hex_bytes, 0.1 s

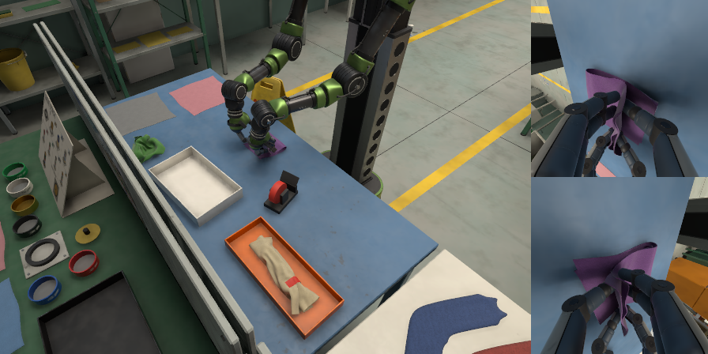R -72 907 1106, 53 84 10, 69 -50 52, 0, tips 0 -7 146, 12 7 147, -12 7 148. L -22 907 1038, 25 84 48, -69 50 -52, 0, tips 0 9 147, 12 -8 148, -12 -8 148. Base. Camera 944, -2 72 69, 100 3 0

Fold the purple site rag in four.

7FC7FF7F2800800800F778007E57FC8008187FB8008177FC8027FC7FA800800800F868008147FD8007EB7FD8007EB7FD800800800
